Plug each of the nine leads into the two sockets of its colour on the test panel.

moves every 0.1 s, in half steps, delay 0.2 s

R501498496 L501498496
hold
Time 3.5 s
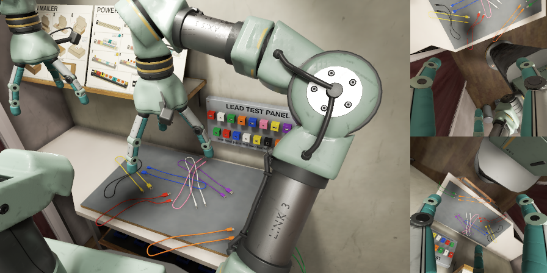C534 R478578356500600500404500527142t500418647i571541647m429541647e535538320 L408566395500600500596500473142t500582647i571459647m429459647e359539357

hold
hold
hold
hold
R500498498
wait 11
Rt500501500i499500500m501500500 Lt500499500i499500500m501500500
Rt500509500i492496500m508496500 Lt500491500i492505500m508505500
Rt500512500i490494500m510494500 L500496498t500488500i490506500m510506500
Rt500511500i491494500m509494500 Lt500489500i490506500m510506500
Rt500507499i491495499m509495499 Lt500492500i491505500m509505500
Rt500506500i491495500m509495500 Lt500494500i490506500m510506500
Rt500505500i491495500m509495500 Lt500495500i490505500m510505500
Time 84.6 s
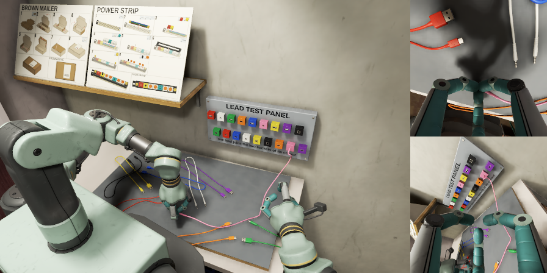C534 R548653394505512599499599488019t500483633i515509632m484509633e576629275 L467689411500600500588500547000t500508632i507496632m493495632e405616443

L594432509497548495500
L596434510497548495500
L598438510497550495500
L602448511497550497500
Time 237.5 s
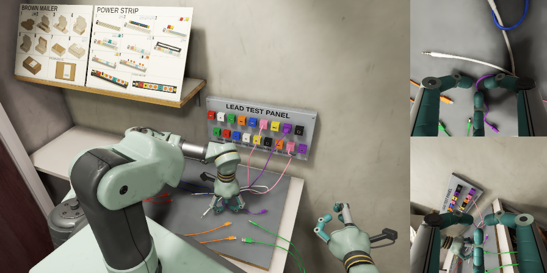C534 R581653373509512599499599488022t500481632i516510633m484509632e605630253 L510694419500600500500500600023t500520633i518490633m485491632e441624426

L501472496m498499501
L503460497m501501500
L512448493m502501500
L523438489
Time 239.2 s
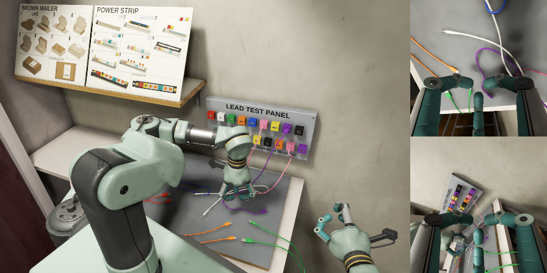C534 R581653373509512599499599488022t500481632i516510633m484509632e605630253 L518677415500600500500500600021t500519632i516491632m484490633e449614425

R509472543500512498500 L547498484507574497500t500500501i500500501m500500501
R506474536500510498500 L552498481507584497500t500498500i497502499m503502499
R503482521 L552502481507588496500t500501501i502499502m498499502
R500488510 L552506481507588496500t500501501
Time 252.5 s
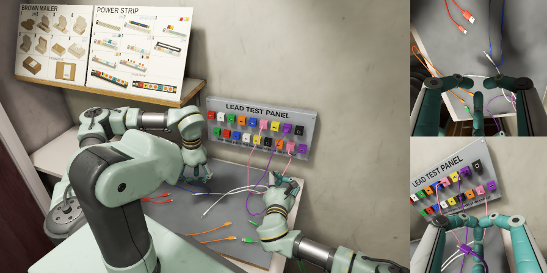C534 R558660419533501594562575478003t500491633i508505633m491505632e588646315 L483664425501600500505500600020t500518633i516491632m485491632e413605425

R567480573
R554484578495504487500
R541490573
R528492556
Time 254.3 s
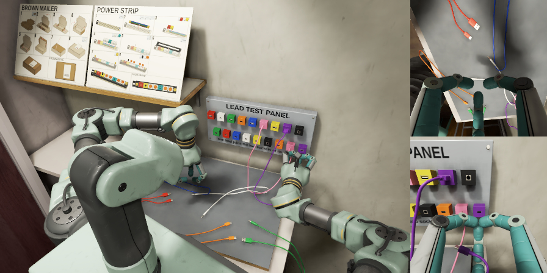C534 R576655438542500591579550464003t500491633i508505633m491505632e586631327 L479663425500600500505500600020t500518633i516491632m485491632e409605424

R474500461493494503500
R468502452491492502500
R465502447491490504500
R461504446491490504500
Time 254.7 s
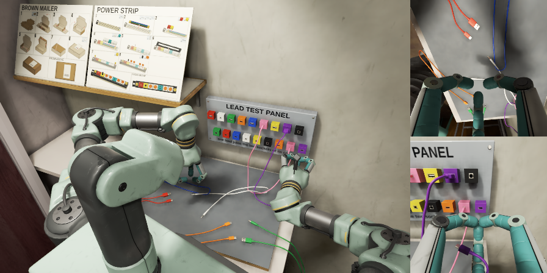C534 R573655434540503592579550464003t500491633i508505633m491505632e587631325 L479663425500600500505500600020t500518633i516491632m485491632e409605424

R460508450488488506500e517488479
R457514455487488505500e513484487
R456518461482486506500e510484490
R455524465482486506500e508486494
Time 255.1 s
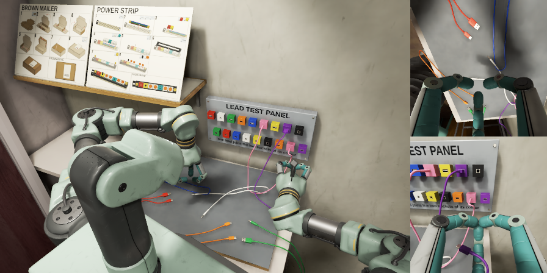C534 R567657426534509594580550466003t500491633i508505633m491505632e591630321 L479663425500600500505500600020t500518633i516491632m485491632e409605424

R452526466480484506500
R454526467480484506500
R454526467480484506500
R455528471478484505500
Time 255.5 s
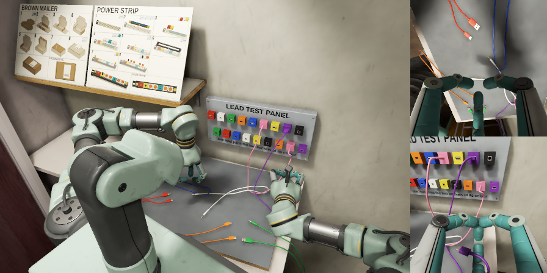C534 R561661421528518594581549467003t500491633i508505633m491505632e592628319 L479663425500600500505500600020t500518633i516491632m485491632e409605424

R456534477476484505500
R458538488472486506500
R462540497468486505500
R464546504466488504500
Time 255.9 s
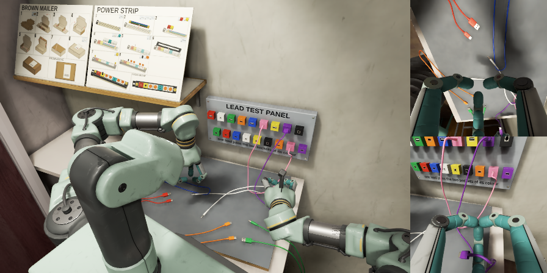C534 R552667417517532593582547469003t500491633i508505633m491505632e593625319 L479663425500600500505500600020t500518633i516491632m485491632e409605424

R465546508464488504500
R467548509464488504500
R469544511466488504500
R473542510470488503500
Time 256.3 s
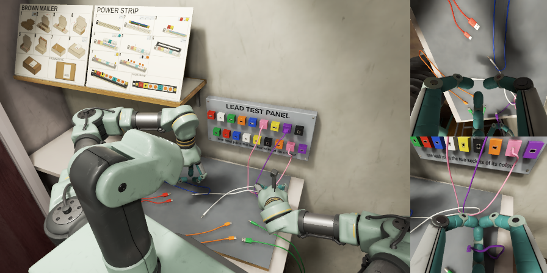C534 R546675418510549587584543466003t500491633i508505633m491505632e591620324 L479663425500600500505500600020t500518633i516491632m485491632e409605424

R479536512474490504500
R483532510481492502500
R488526509485494503500
R492522506489496502500
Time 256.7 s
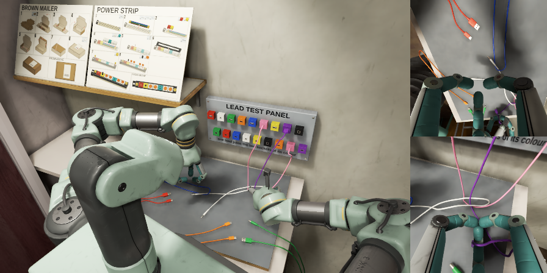C534 R542682420504562578585539464003t500491633i508505633m491505632e586614330 L479663425500600500505500600020t500518633i516491632m485491632e409605424

R495514505494496501500
hold
hold
hold
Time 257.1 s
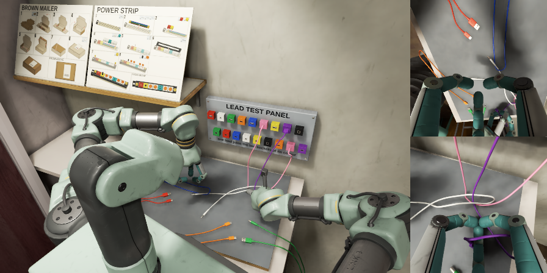C534 R540686421502567574586538464003t500491633i508505633m491505632e583613333 L479663425500600500505500600020t500518633i516491632m485491632e409605424

hold
hold
hold
hold
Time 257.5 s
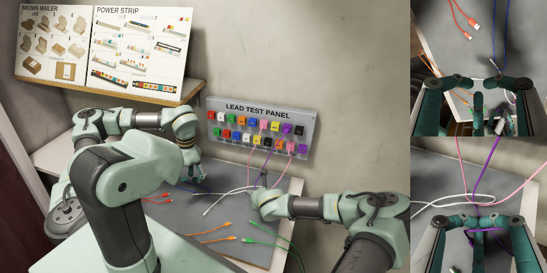C534 R540687421501567574586537465003t500491633i508505633m491505632e583613334 L479663425500600500505500600020t500518633i516491632m485491632e409605424

hold
hold
hold
hold
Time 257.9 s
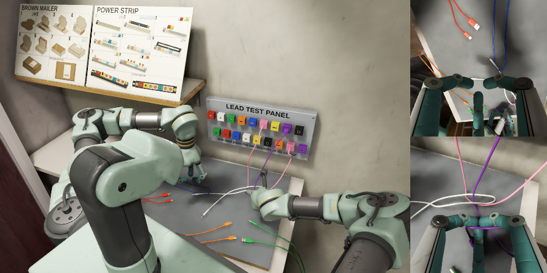C534 R540687421501567574586537465003t500491633i508505633m491505632e583613334 L479663425500600500505500600020t500518633i516491632m485491632e409605424

Rt500492500i507504500m493504500
Rt500483500i515508500m486508500
Rt500480500i517510500m483510500
hold
